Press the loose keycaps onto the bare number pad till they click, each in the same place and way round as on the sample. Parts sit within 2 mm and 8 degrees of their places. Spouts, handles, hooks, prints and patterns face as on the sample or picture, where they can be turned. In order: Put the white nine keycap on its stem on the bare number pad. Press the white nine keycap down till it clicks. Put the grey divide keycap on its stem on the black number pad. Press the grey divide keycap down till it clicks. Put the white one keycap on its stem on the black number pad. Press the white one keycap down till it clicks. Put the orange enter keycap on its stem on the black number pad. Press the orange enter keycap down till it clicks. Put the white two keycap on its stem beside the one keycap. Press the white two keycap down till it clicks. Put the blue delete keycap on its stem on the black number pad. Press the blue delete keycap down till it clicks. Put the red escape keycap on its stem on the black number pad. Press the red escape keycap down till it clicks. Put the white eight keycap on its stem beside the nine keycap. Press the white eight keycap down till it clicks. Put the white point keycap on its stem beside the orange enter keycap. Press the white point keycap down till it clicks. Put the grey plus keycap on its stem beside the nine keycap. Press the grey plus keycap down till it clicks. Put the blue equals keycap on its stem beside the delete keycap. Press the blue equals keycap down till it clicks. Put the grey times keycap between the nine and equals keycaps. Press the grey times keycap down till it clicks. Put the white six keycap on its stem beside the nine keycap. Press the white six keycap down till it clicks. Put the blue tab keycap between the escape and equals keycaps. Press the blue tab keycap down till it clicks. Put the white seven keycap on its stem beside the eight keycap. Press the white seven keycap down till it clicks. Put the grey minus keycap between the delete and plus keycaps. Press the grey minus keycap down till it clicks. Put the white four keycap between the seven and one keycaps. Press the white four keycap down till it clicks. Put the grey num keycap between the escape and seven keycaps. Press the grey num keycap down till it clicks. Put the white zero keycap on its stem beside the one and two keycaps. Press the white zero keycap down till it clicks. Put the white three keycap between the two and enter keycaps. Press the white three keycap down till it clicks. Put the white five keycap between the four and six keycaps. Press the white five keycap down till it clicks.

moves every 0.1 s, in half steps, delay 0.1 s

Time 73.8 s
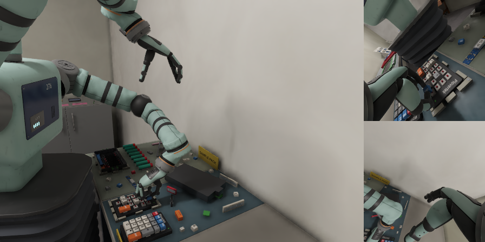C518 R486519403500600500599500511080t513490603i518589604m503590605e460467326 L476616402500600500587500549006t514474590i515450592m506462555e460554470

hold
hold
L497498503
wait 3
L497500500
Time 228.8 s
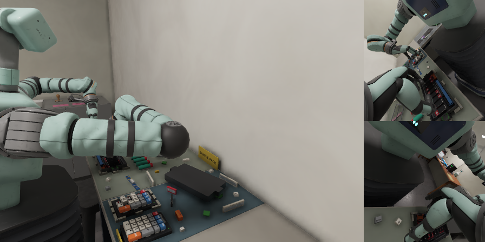C518 R431592441500600500403500525061t513490603i513589604m505538569e495553378 L401586490500600500445500583017t514481591i514440592m505463562e319544523

Rm500499495
Rt500501500i500499500
R499502499t500507501i500494501
R499508499t500510499i500489496
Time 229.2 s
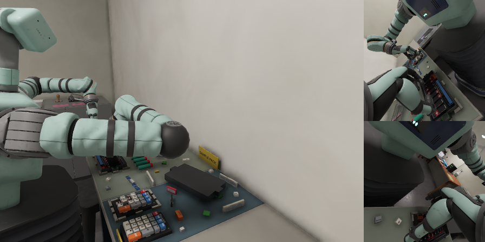C518 R431593441500600500403500525059t513490603i513588604m505537563e495554378 L401586490500600500445500583017t514481591i514440592m505463562e319544523

R500514497t500512494i500485489
R498516496t500513488i500487487
R498518496t500510488i500490491
R500520497t500511492i500490496
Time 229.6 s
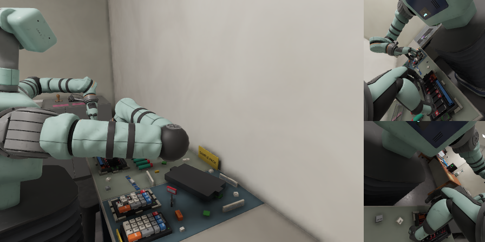C518 R431596440500600500403500525034t513506596i513570593m505537562e495556378 L401586490500600500445500583017t514481591i514440592m505463562e319544523

R499522499t501510496i501490499
R499524499t501510499i501495500
R499522499t501509499i501495500
R498522496t500501500i500498500
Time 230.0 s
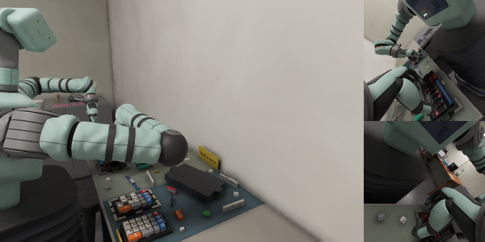C518 R431602441500600500403500525018t514518591i514560592m505537562e494560377 L401586490500600500445500583017t514481591i514440592m505463562e319544523

R500522497t500502498i501492497m501500498
R500522497t500497500i500498500m501500500
R500524497t500503500
R499522499t500504499i500497499
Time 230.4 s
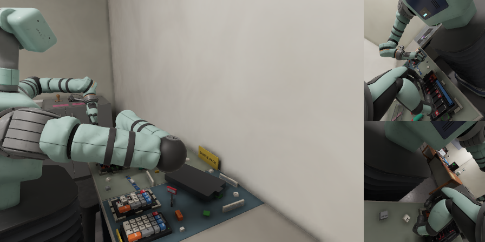C518 R431608440500600500403500525014t514519590i515555591m506537562e493564376 L401586490500600500445500583017t514481591i514440592m505463562e319544523

R499522499t500500501i500501500
R499520499t500501500i500499500
R500516497i499502501
R500512497i500501501
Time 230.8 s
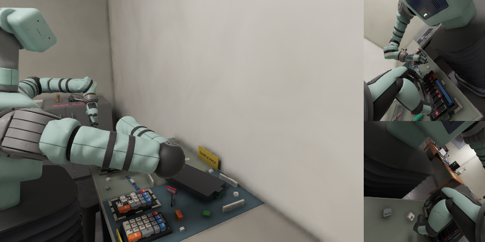C518 R431612441500600500403500525012t514521590i515555591m506537562e493567376 L401586490500600500445500583017t514481591i514440592m505463562e319544523

R500508497
R499506499
R499504499
R500504497
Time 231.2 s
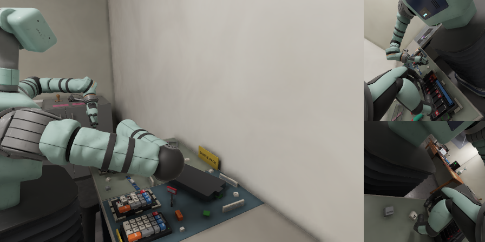C518 R431615441500600500403500525011t514523590i515556592m506537562e492569376 L401586490500600500445500583017t514481591i514440592m505463562e319544523

R500504497
R500504497
R499502499
R499500499
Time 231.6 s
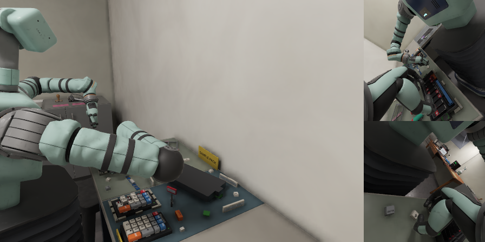C518 R431617441500600500403500525011t514523590i515556592m506537562e492570376 L401586490500600500445500583017t514481591i514440592m505463562e319544523

hold
hold
R500498497
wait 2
R500502497
R498508496
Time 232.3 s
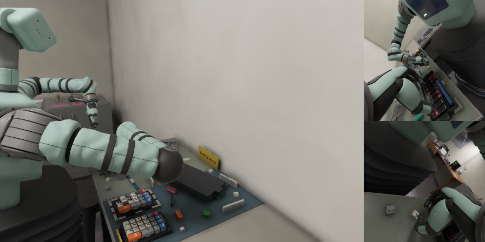C518 R431617440500600500403500525011t514523590i515556592m506537562e492570376 L401586490500600500445500583017t514481591i514440592m505463562e319544523

R498514496
R500518497
R499518499
R499516499
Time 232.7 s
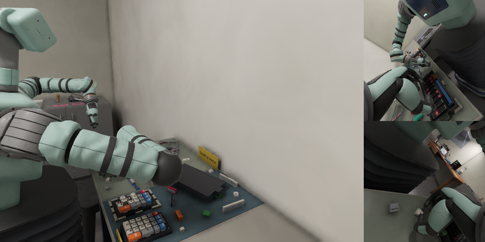C518 R431622440500600500403500525011t514523590i515556592m506537562e491573375 L401586490500600500445500583017t514481591i514440592m505463562e319544523

R500508497
R500502497
hold
hold
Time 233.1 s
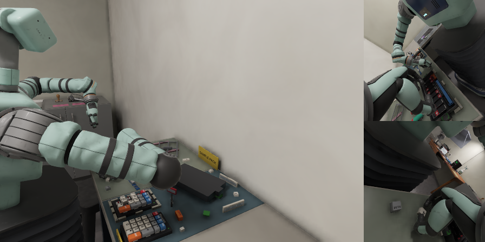C518 R431623440500600500403500525011t514523590i515556592m506537562e491574375 L401586490500600500445500583017t514481591i514440592m505463562e319544523

hold
R500498500500502500500t500505500i500495500
R500498503500504500500
Ri501495500
Ri501495500
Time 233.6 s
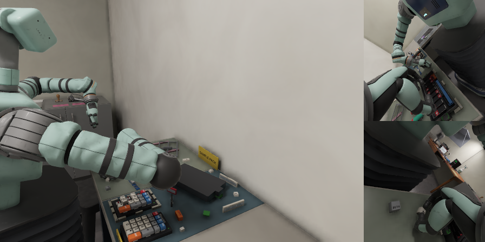C518 R431623441500600500404500527005t514527590i515552592m506537562e491574375 L401586490500600500445500583017t514481591i514440592m505463562e319544523

Rt501500500i501495500
Rt500499499i500498498
Rt500501498i500497497m500500497
Rt500502498i500498498
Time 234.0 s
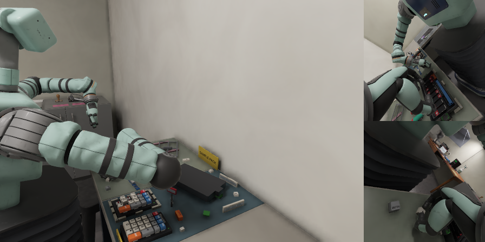C518 R431623441500600500404500527005t514525590i515549591m506537562e491574375 L401586490500600500445500583017t514481591i514440592m505463562e319544523

Rt501505499i501497499
Rt501504499m500500497
hold
Ri500496499m500500497
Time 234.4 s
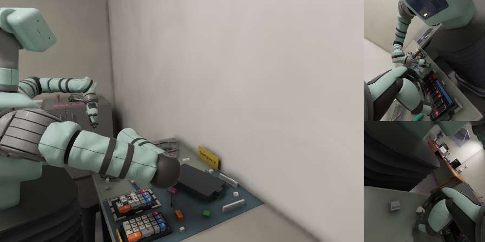C518 R431623441500600500404500527005t515526590i516550591m506537558e491574375 L401586490500600500445500583017t514481591i514440592m505463562e319544523

R500488497
R500472497m500500497
R501452496i501496498
R504438490500494500500t500502500i501497499m500501498
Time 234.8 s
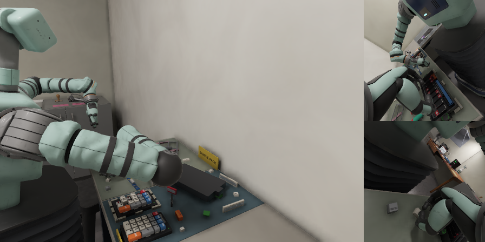C518 R431618441500600500404500527000t515529589i516546590m506537555e492570375 L401586490500600500445500583017t514481591i514440592m505463562e319544523

R516446477499484501500t499500501i500500501m499500508
R515472478499486501500t499503502i500498502
Rt500504501i500497501
R500498497i500497500
